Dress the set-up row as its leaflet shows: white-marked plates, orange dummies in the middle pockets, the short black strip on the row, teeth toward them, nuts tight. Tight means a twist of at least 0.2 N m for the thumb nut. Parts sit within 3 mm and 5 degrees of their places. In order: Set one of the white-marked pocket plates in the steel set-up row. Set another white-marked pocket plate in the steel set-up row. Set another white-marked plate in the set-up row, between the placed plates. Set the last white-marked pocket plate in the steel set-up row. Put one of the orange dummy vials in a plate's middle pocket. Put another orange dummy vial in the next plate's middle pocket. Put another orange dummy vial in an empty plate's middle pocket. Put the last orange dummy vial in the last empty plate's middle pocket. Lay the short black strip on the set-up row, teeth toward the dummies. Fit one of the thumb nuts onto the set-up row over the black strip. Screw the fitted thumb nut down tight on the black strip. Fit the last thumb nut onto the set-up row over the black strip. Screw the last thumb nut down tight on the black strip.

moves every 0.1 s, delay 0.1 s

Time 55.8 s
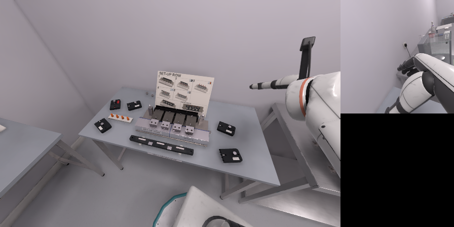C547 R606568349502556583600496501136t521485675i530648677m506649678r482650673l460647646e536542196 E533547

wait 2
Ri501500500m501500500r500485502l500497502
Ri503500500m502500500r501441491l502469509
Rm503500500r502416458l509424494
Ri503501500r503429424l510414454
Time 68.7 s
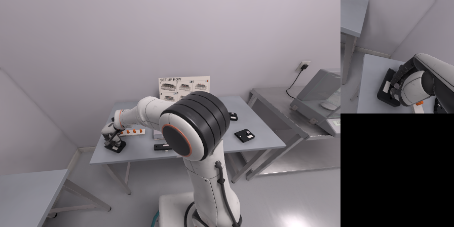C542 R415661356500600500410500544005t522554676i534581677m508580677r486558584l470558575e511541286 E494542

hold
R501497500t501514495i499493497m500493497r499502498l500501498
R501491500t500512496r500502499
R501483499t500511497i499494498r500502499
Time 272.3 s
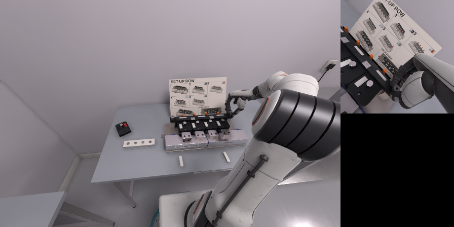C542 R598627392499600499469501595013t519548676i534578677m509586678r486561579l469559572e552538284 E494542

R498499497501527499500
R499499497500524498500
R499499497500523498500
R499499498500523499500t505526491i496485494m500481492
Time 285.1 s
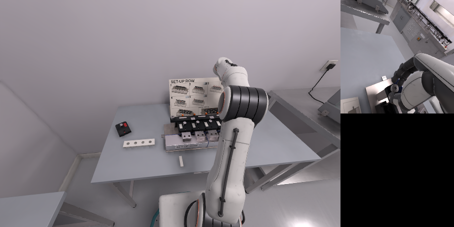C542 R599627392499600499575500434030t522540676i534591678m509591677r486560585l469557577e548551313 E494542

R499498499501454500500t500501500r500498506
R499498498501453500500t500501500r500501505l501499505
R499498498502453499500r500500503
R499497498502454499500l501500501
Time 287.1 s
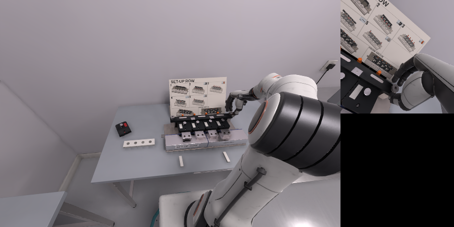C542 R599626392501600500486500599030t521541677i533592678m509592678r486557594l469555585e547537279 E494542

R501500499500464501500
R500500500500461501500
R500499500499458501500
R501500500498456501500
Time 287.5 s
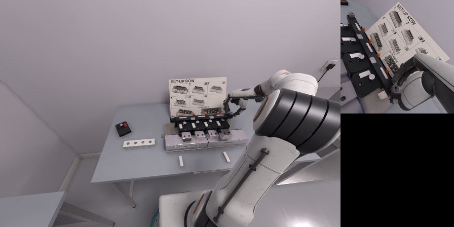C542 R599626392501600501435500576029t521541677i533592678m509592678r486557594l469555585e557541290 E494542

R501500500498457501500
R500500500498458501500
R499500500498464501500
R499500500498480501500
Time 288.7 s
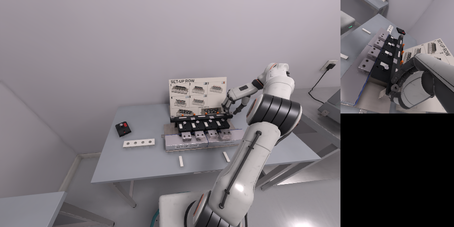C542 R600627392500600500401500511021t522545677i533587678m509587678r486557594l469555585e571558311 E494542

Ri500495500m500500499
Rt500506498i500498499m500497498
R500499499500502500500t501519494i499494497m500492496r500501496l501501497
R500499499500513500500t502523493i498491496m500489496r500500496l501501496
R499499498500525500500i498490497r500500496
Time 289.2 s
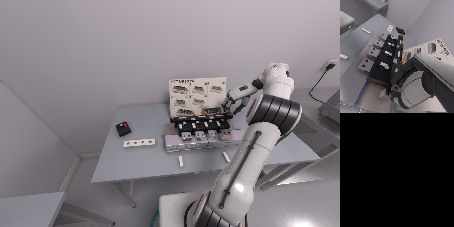C542 R600627392500600500401500512017t522546676i534584678m509585678r486557593l470555584e571558311 E494542

R499498498501535500500t502521494i498490497m499489496r500500496l501501496
R499498499501542499500t503526491i498488496m499486494r500500496
R499498499502546499500t503529490i497487495m499485494r500501496l501501497
R498498499502546499500r500501496l500501497
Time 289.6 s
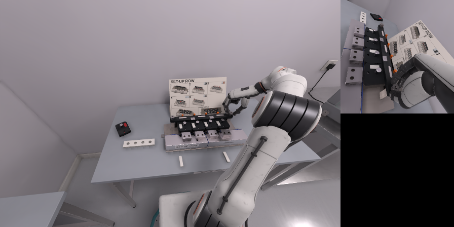C542 R599627392499600498418501558015t522548676i534584678m508585678r486557587l470557579e565548300 E494542

R498498498502542499500i497487495r500501496l500501497
R499498499502538498500r499501496l500501497
R499498499502535498500m500486493r499501496l500501497
R499498499502531498500
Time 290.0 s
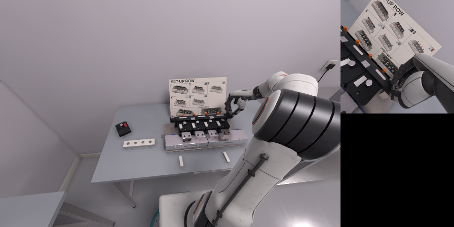C542 R599627392499600498470501595015t522548676i533584677m508584678r486558583l470558575e553539285 E494542

R499498499502526498500r500502498l500501498
R499498499501524498500
R499498499500524499500
R499498499500523499500
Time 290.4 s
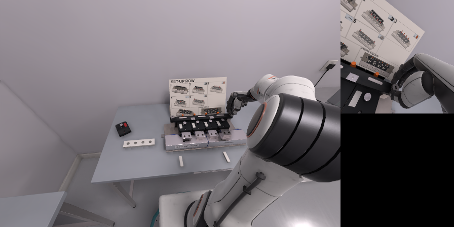C542 R599627392499600500513500599015t522548676i534584677m509585678r486560580l469560572e545536276 E494542

R499498499500522499500
R499499500500522499500
R499498500500521499500
R499498500500521499500
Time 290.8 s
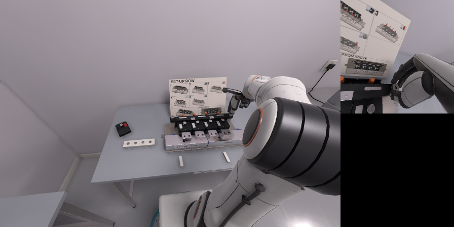C542 R599627392499600500546501589015t522548676i534584677m509585678r486560580l469560572e541535273 E494542

R500499500500523499500
R500499500499525499500
R500498500499526499500
R500498500499527499500
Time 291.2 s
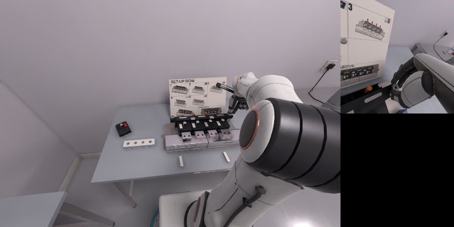C542 R599627392499600500574501568015t522549676i534584677m509585678r486560580l469560572e540535274 E494542

R500499500499535499500
R500499500499542499500
R501499500499547499500
R501499500499547500500
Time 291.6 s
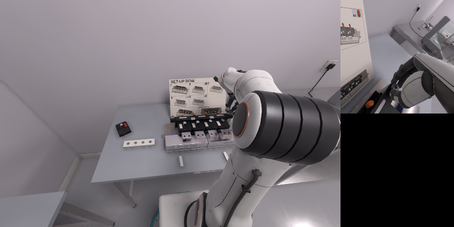C542 R599627393499600501598501521015t522548676i534584677m509585677r486560580l469560572e541537283 E494542

R501499500498547500500
R501499499498546500500
R501499499499545500500t501528489m499485493r499501499
R500499499499542501500
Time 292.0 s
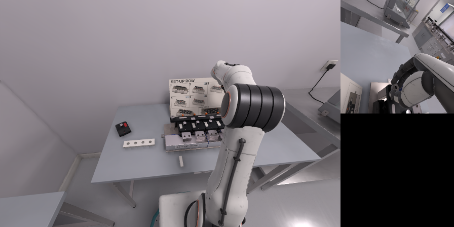C542 R599627393500600501588500452015t522548676i534584677m509585677r486560580l469560572e545545304 E494542

R500499499499539501500
R500499499499534501500
R500499498499527501500
R500499497499524501500
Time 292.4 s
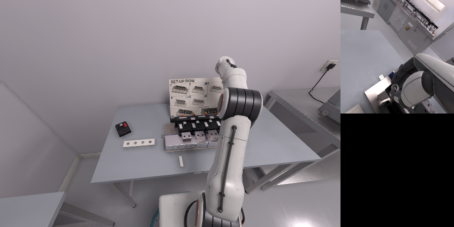C542 R599627393501600501546500411015t522548676i534584677m509585677r485561579l469560572e551557320 E494542

R499499498500521501500
R499499498500513501500
hold
hold
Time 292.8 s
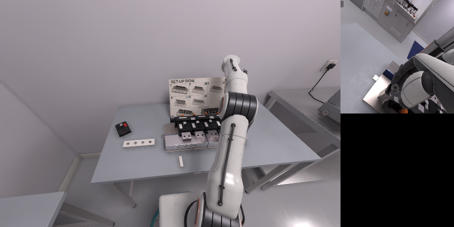C542 R599627393500600500517500402015t522548676i534583677m509584677r485561579l469560572e556565326 E494542

Rt501527490i498488496m499486494
R498498498t500513496i499494498m500493497
R498498498500499500500t500499500i500501500m501500500
R499498498500497500500m500501500
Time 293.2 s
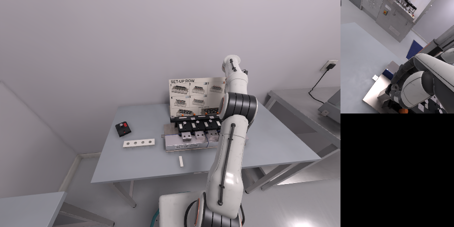C542 R599627393500600500517500401015t522548676i534583677m508584677r485561579l469560572e556565326 E494542

R499497499500494500500t500499500i500502500m500502500
R499498499500486500500t500499500i500502500m500502500
R499499498500477500500t500498500i500503500m500503500
R499498498500470500500t499497500i500503500m500504500
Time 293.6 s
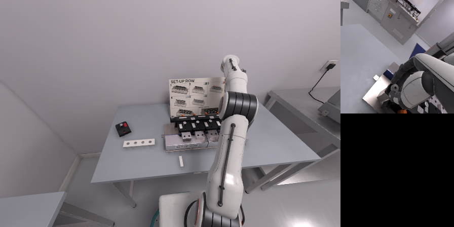C542 R599627393500600500528500404021t522545676i534586678m509587678r485561579l469560572e554563324 E494542

R499498499501465500500t499497500
R499498500501462499500r500500501l500500501
R500498499501459499500i500502500m500501500r501499502l499499502
R499498499501456499500m500501500r501497509l500497507
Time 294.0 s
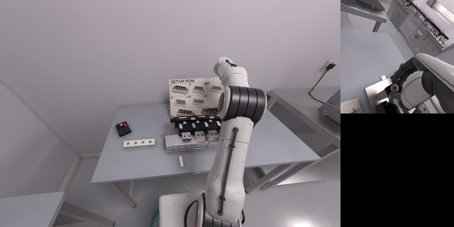C542 R600627393499600499571500430027t522541676i534589678m509590678r485561579l469560572e548551313 E494542

R499497499501455499500r501498506l501495507
R499498499501454500500i500501500r500496506l502498507
R499498498501454500500r500498505l501501504
R499498497502453500500l501501504
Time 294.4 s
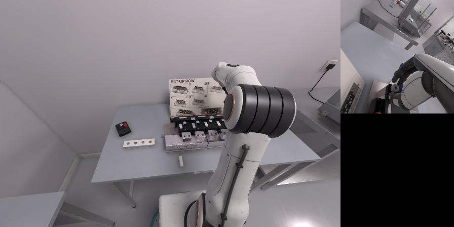C542 R600627393499600499599501490029t522541676i534591678m509591678r487558587l469555580e543540294 E494542

R499498498502454500500
R500498498502461499500r499501502
R500498498502470499500r499501502l500499501
R500498498502476500500
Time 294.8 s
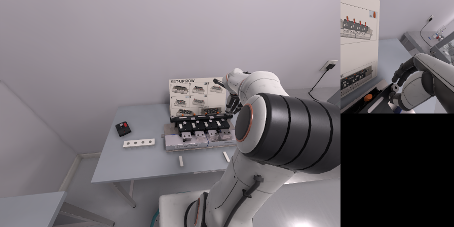C542 R599627393500600498584501554029t522541676i534591678m509591678r486556591l470556584e541536277 E494542

R501498499502477501500r500500502
R501499499501477501500r500500501
R501499499501478500500
R501499499501478500500l501500500
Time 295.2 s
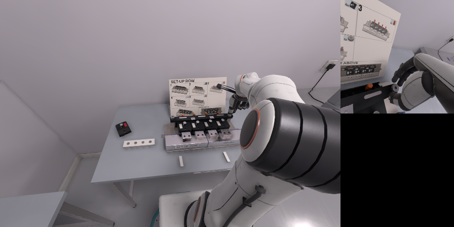C542 R599627392500600499559501581029t522541676i534591678m509591678r486557594l469555584e541535273 E494542

R501499498501478500500
R501499499501479501500
R501499499501479501500
R500499499501476501500
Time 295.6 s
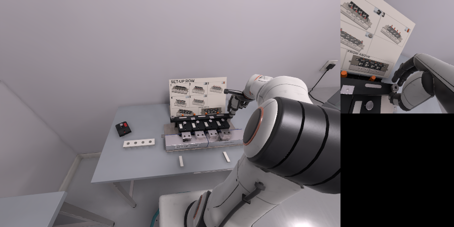C542 R599627392501600499529501596029t522541676i534591678m509591678r486557594l470556584e543535274 E494542

R500499499500474501500
R501499500500474501500
R501500500500473501500
R500500499500468501500
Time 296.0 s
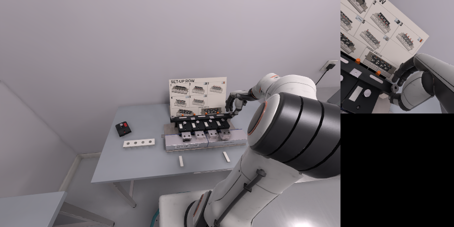C542 R599627392501600499492501600029t522541676i534591678m509591678r486557594l470556584e548537279 E494542

R501500499500463501500
R501500500500461502500
R501500500499458502500
R500500500499456501500
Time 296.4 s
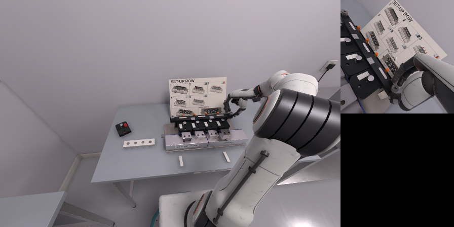C542 R599626392501600501442500581029t522541676i534591678m509591678r486557594l470556584e558541290 E494542

R500501500498457501500
R500501499498458501500
R500501500498463501500
R500500500498479501500
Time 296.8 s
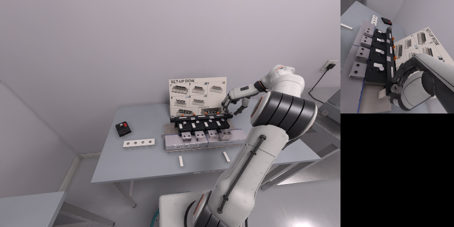C542 R599627392501600502404501529029t522541676i534591678m509591678r486557594l470556584e568553305 E494542

hold
hold
hold
Rt500503500i500498500m500497500
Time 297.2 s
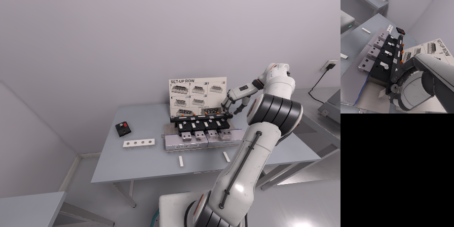C542 R600627392500600501401500511029t522541676i534591678m509591678r486557594l470556584e571558311 E494542

R499500499t500505500i500497500m500495500
Ri500497500
R500500498500499500500t500504500i500496500m500495500
R500499498t500499500m500495500
